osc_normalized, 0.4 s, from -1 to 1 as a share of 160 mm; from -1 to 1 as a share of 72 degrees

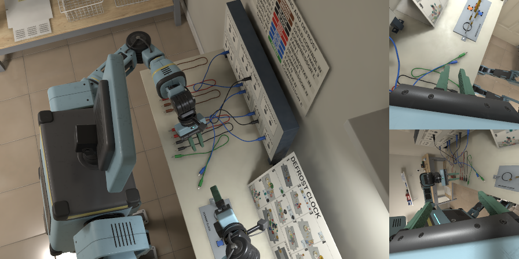R 407 -232 388, 2 84 -55, 23 -54 -81, 110. L 417 61 166, 11 -49 -86, -98 -21 0, 23. Base. Camera 257 -527 1623, 10 41 -91, 96 -29 -2

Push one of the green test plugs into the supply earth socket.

[0.000, 0.000, 0.000, 0.000, 0.000, 0.000, -1.00, -0.172, -0.300, -0.380, 0.001, -0.002, -0.350, 0.59, 0.000, 0.000, 0.000]
